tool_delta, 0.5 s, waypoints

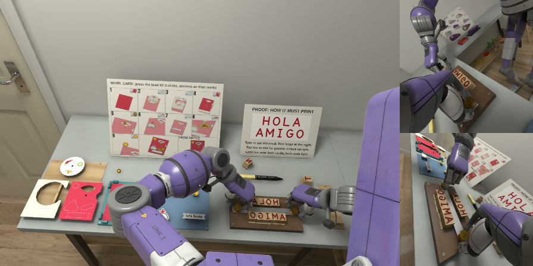R 360 851 435, 1 100 0, -63 1 77, 17, tips 16 24 124, 15 69 125, 6 43 69, -10 40 60. L 166 850 446, -1 100 0, -95 -1 30, 16, tips 15 -26 123, 15 -69 125, 7 -45 63, -10 -43 56. Base. Camera 894, 3 74 67, 100 -5 0

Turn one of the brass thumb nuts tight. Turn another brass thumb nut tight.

R498502499499500424501t500500500m500500506r500500505 L501499499501500425501t500501501i500500500m500501510r500502509
